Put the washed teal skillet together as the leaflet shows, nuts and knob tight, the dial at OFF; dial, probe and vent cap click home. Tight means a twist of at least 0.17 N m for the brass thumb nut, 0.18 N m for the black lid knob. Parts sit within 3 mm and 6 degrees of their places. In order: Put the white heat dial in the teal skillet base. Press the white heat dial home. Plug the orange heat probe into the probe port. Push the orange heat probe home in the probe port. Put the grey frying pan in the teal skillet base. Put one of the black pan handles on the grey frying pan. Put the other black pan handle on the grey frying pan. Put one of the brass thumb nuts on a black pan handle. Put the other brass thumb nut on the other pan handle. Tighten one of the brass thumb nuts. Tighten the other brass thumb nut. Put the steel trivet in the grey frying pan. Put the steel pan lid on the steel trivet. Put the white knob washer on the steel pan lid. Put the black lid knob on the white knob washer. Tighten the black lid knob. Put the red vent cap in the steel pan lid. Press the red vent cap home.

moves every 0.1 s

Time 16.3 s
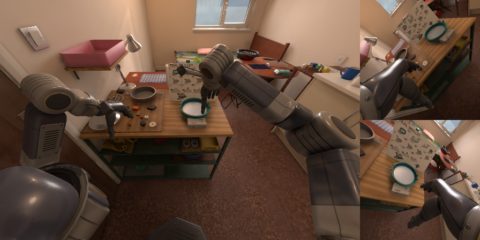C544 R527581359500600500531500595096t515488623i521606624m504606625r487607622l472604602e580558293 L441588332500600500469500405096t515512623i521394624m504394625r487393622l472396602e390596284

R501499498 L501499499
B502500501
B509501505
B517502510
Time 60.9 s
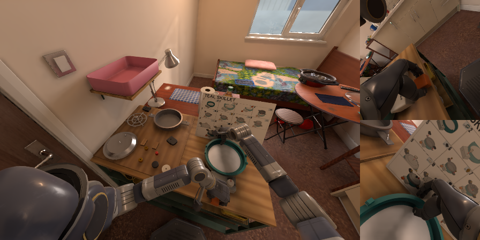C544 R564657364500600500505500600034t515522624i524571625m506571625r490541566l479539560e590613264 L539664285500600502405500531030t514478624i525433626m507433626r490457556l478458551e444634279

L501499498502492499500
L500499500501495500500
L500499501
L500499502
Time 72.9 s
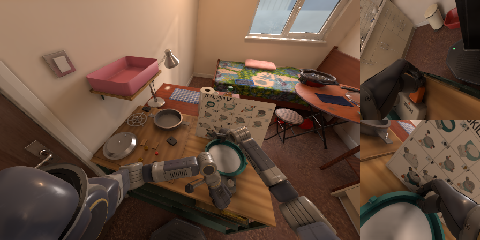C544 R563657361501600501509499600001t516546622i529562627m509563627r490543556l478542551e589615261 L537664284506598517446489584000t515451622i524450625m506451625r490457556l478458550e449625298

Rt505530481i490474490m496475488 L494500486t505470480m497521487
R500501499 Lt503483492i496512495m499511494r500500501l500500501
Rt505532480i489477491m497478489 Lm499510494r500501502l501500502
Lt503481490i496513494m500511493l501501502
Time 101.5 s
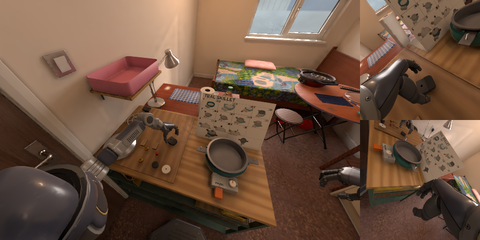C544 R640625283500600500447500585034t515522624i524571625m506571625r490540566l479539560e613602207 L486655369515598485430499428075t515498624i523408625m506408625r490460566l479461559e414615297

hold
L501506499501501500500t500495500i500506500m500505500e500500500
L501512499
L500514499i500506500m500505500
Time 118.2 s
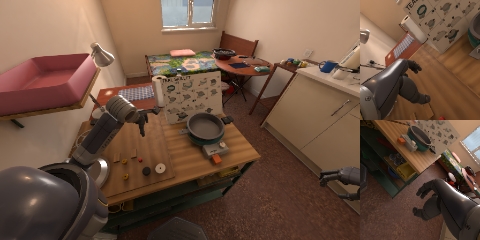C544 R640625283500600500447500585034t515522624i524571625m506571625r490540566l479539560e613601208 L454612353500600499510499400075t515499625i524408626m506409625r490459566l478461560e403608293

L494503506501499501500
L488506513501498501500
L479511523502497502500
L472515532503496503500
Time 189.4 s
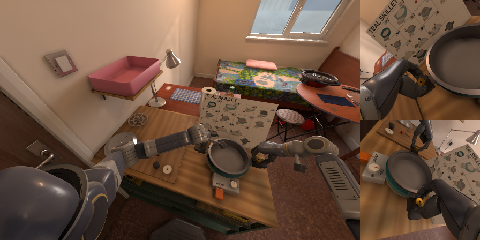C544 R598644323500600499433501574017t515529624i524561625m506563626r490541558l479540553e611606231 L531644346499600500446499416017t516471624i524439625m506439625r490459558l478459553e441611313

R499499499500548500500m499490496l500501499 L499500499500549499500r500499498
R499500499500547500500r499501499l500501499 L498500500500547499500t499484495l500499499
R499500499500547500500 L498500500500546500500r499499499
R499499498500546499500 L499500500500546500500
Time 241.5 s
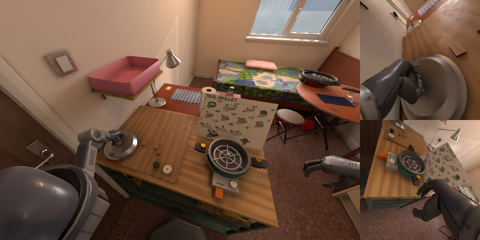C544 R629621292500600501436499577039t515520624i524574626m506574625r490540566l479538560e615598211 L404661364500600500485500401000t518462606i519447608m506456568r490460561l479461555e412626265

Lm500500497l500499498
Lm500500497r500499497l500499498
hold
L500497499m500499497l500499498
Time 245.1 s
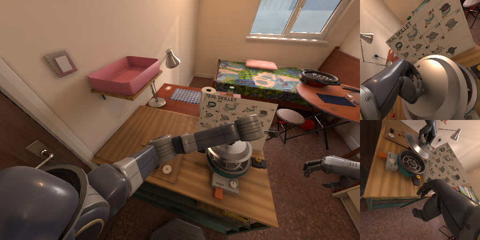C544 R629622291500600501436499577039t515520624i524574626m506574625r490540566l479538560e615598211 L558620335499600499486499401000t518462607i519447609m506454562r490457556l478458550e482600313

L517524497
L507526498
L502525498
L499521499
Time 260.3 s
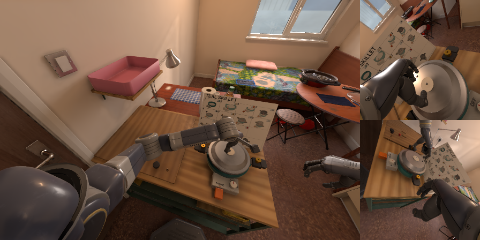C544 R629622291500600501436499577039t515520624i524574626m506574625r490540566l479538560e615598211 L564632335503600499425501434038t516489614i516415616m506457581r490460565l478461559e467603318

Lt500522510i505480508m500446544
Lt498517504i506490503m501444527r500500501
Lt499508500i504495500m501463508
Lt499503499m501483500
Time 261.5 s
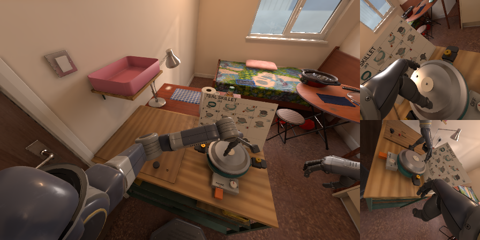C544 R629622291500600501436499577039t515520624i524574626m506574625r490540566l479538560e615598211 L564632335503600499425501434096t515512623i523394624m506394625r490460566l478461559e467603318

L484489498501495500500t500483502i500515501m500512500
L468496496500489500500t500484501i500515501m500512500
L454507495499484501500t500489500i500512500m500512500e472516494
L448511494500481501500t499497500i500505500m500505500e468519490
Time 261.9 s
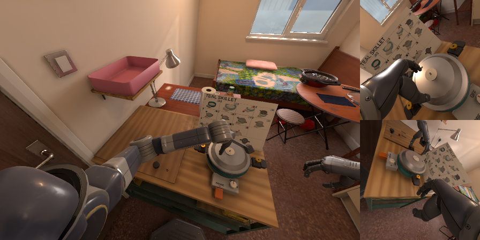C544 R629622291500600501436499577039t515520624i524574626m506574625r490540566l479538560e615598211 L552631334502600500436501423072t516495625i523411625m506407625r490460566l478461559e459607317

L446512494500481501500t499498500m500505500e468521486
L446513494500481501500t500496500m500501500e469522482
L446513494500480501500t500492500i500502500m500502500r500500498l501500499e470521478
L446512494500480501500t500499500i500501500r500499500l501500500e470520475
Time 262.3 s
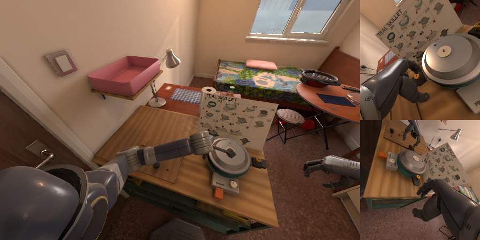C544 R629621291500600501436499577039t515520624i524574626m506574625r490540566l479538560e615598211 L532635332502600501457502410066t515492625i523413625m506410625r490460566l478461559e445616309

L446512494499481501500t500502500m500503500r500500501e471519472
L446513494499481501500m500502500r500500501e471518468
L445513494500481501500e472517465
L445513494500481502500e473515462
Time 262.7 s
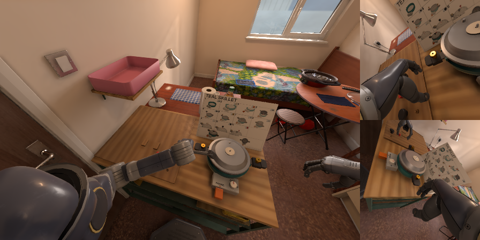C544 R629621291500600501436499577039t515520624i524574626m506574625r490540566l479538560e615598211 L506641330502600501489501401064t515493625i523414625m506413625r490460566l479461559e432624295

L446513494499481502500e474511461
L446513494499480501500e473506462
L446513494500480501500e471501466
L447513494500481501500e470495470
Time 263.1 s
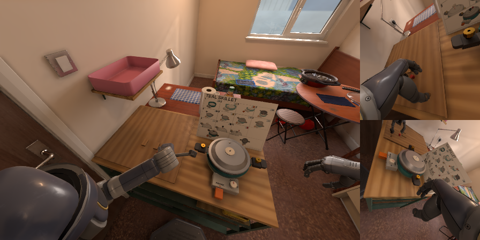C544 R629622291500600501436499577039t515520624i524574626m506574625r490540566l479538560e615598211 L484647328501600501518501402064t515493625i523414625m506413625r490460566l479461559e419627278

L449512494499482501500e470491474
L460509495499486501500
L473506497499491501500
L486503498
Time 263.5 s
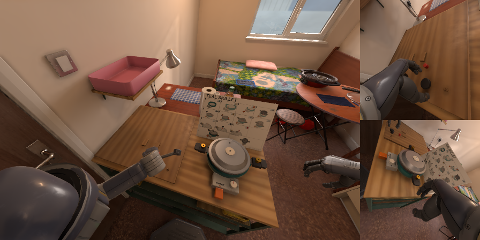C544 R629621292500600501436499577039t515520624i524574626m506574625r490540566l479538560e616598211 L467651327500600500538500408064t515493625i523414625m506413625r490460566l479461559e409624270

L495501499500498500500
hold
hold
hold
hold
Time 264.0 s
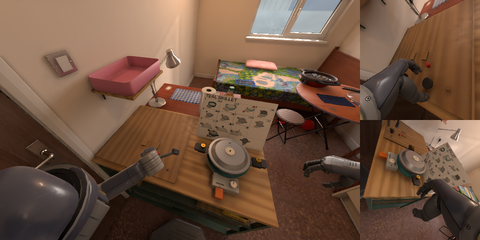C544 R629621291500600500436499577039t515520624i524574626m506574625r490540566l479538560e615598211 L466651327500600500540500408064t515493625i523414625m506413625r490460566l479461559e408623269

hold
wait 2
L499507500500501500500t500496500i500505500m500505500
L499513501
L499516501t500496500m500505500
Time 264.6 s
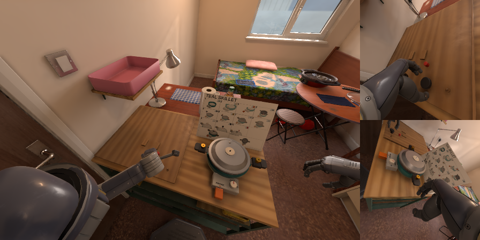C544 R629621292500600501436499577039t515520624i524574626m506574625r490540566l479538560e615598211 L465655327500600500539500408057t515490625i523418625m506417625r490460566l479461559e407623269

L500515501t500496500i500505500m500505500
L499512500t500496500i500505500m500505500
L499509500t500496500i500505500m500505500
L499506499t500496500i500505500m500505500
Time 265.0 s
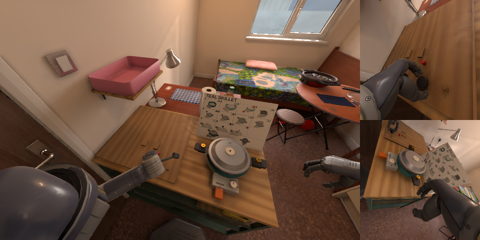C544 R629621291500600500436499577039t515520624i524574626m506574625r490540566l479538560e615598211 L466660327500600500539500408047t515485625i523423625m506423625r490460566l479461559e406622268

L499503499t500496500i500505500m500505500
Lt500496500i500505500m500505500
Lt500496500i500505500m500505500
Lt500495500i501505500m500505500
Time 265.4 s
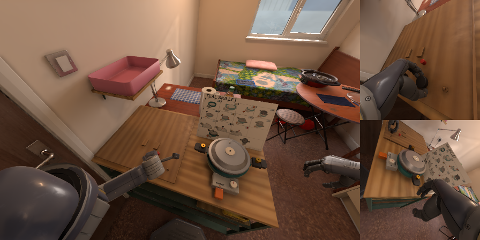C544 R629621291500600500436499577039t515520624i524574626m506574625r490540566l479538560e615598211 L466661327500600500539500408036t515481625i523430625m506429625r490460566l479461559e406622268

Lt500495500i501505500m500505500
Lt500495500i500505500m500505500
Lt500498500i500501500m500501500
Lt501490498i499504499m500503499r500500499l500500499
L500499500t501482496i499507498m500506497r500500497l500500497
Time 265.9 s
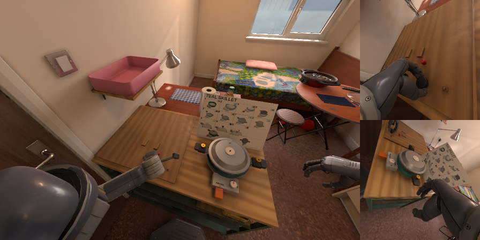C544 R629621292500600501436499577039t515520624i524574626m506574625r490540566l479538560e615598211 L466661327500600500539500408032t515479625i524432626m506432626r490460566l479461559e406622268

L502490500t502478494i498510497m500509496
L508481500500501500500r500500497
L524478503500504500500t502479495i498512497m499511497r500500497l501499498
L541479505500506500500i499512497l501499498
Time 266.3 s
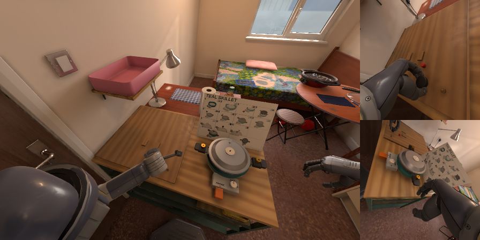C544 R629621292500600501436499577039t515520624i524574626m506574625r490540566l479538560e616598211 L471654328500600500537500407030t515477624i523432626m506432625r490460562l479460556e413626271

L545483504500506500500r500500497l501499498e552523513
L541487503500506500500t502479494r500500497l500500498
L538489503500506500500e531502528
L540487504500506500500m500510496r500499497l500500498e522489547
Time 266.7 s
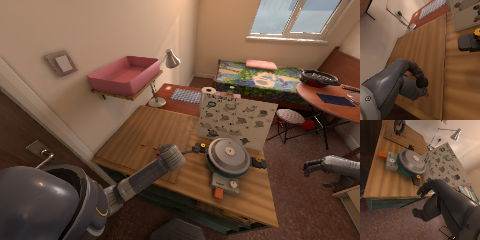C544 R629622292500600501436499577039t515520624i524574626m506574625r490540566l479538560e615598211 L489648330499600499528499404030t515477624i524433626m506433626r490460559l479460553e431632279

L544485506501506499500e525484552
L549484506501507499500e533483546
L552483505500508499500r499499499l500499499e537479544
L553482504500508499500e539476539
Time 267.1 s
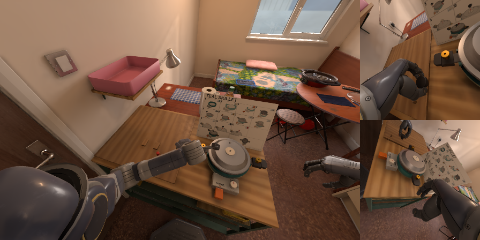C544 R629621291500600500436500577039t515520624i524574626m506574625r490540566l479538560e615598211 L510641332499600499518500402030t515477624i524433626m506433625r490459557l479459552e445624300

L552482504500508499500e541476530
L552483504500508499500r500498499e542476522
L551483505501507499500e542476517
L551483505501507499500e541476513
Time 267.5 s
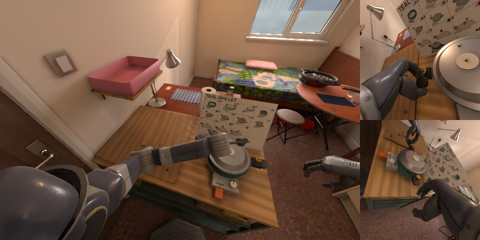C544 R629622291500600500436499577039t515520624i524574626m506574625r490540566l479538560e615598211 L533634334499600500507500400030t515477624i524433626m506433625r490457556l478458551e463613311

L551483505500508499500e541474510
L551483506500508499500
L547485506501507499500
L533494504501505499500
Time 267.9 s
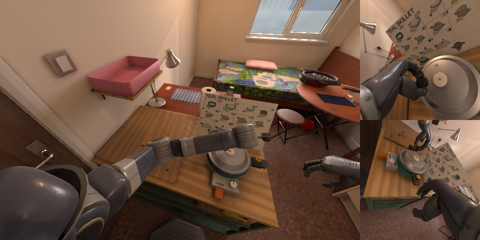C544 R629621291500600500436499577039t515520624i524574626m506574625r490540566l479538560e615598211 L555627336499600500497499400030t515477624i524433626m506433625r490457556l478458551e480602313

L518503502500503500500
L506505501
L500501500
L498500500501500499500
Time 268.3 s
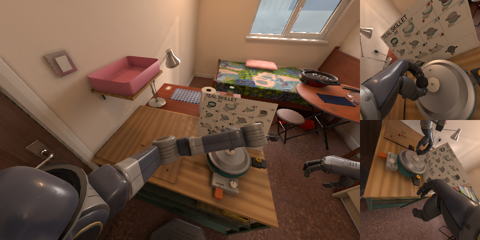C544 R629621291500600501436499577039t515520624i524574626m506574625r490540566l479538560e615598211 L561628337499600499494499400030t515477624i524433626m506433625r490457556l478458551e484600312

hold
L499499499
L501499498
L503500497
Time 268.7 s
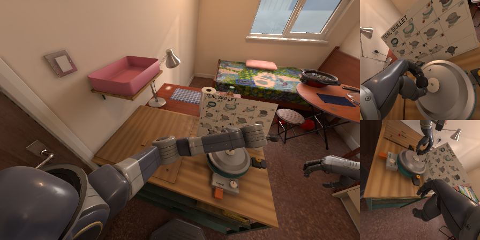C544 R629621291500600501436499577039t515520624i524574626m506574625r490540566l479538560e615598211 L561628337500600500494500400030t515477624i524433626m506433625r490457556l478458551e484600312

L504500496
L504500496
L503501497500500499500
L503502497
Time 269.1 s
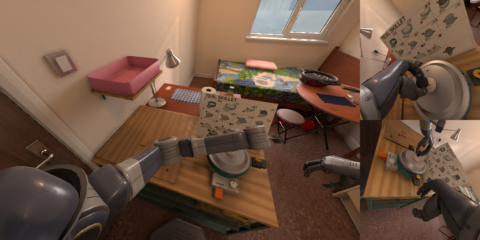C544 R629621291500600501436499577039t515520624i524574626m506574625r490540566l479538560e615598211 L563629336500600500494500400030t515477624i524433626m506433625r490457556l478458551e486600311

L503502497
L501503498
L499504499
L498505499
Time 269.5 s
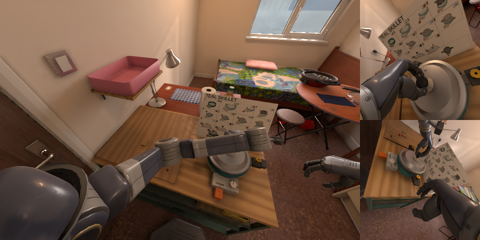C544 R629621291500600501436499577039t515520624i524574626m506574625r490540566l479538560e615598211 L564631335500600500494500400030t515477624i524433626m506433625r490457556l478458551e486601310

L499505500
L499505500
L499505499
L498504499
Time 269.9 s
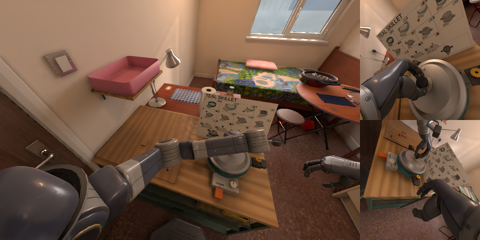C544 R629621291500600501436499577039t515520624i524574626m506574625r490540566l479538560e615598211 L565633335500600500494500400030t515477624i524433626m506433625r490457556l478458551e486602310

L498502499
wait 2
Lt501486497i499508498m500507498
L499501499500499500500t500497500i500502500m500502500
L499501499500500500500t500501500i500499500m500499500
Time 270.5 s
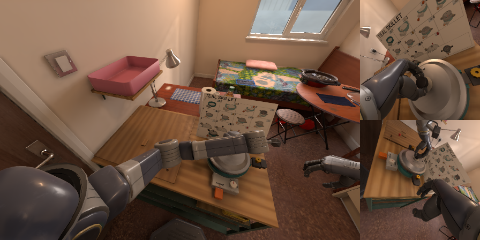C544 R629621291500600501436499577039t515520624i524574626m506574625r490540566l479538560e615598211 L565633335501600500494500400030t515478624i524433626m506433625r490457556l478458551e486602310

Lt500502500i500497500m500497500
L498501498500500500500t500503500i500496500m500496500
L498500498500497500500t500504500i500493500m500494500r500500501l500500501
L499498499500488500500t500505500i500493500m500493500r500503503
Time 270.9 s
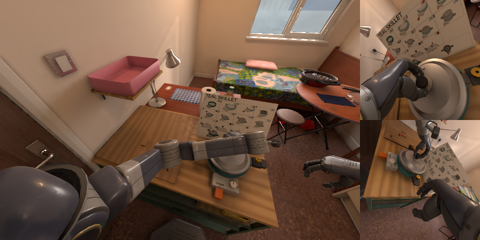C544 R629621291500600500436499577039t515520624i524574626m506574625r490540566l479538560e615598211 L564634335500600500495500400037t515481625i524429626m506429626r490457556l478458551e486602309

L499498499500479500500t500502500r500502506l501502505e520488494
L499499499500475500500i499498500r500501504l500501504
L499499499500476501500r500500503
L499499499500485500500t500499500r500500502l500500502
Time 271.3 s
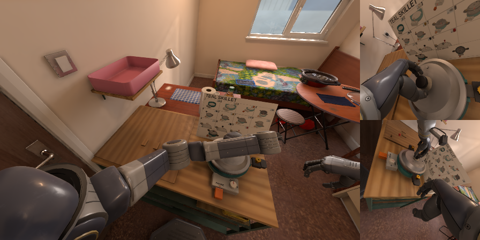C544 R629622291500600501436499577039t515520624i524574626m506574625r490540566l479538560e615598211 L564634335500600500529500404046t515484625i524423626m506423626r490459561l478460556e495598306

Lr500500502
Lr500500502l500500502
Lr500500502
Lr500500502l500500501
